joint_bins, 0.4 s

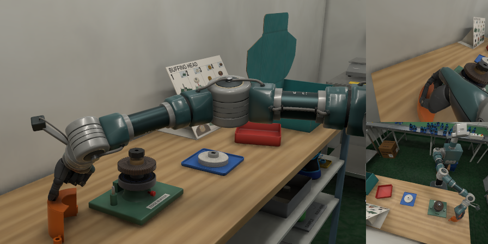R joints 91 -2 -102 49 -128 81 -43, 758 43 99, 45 18 -87, 36 -93 -1, 15, tips 15 26 124, 16 67 125, 6 45 63, -10 43 56, -22 42 51. Torso joints 662. Base. Camera 160 743 538, 36 -89 -29, -93 -38 1

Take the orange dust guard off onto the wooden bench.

129 128 128 128 129 128 127 52 127 116 131 127 139 131 128 128 128 128 128 128 128 128 128 128 128 128 128
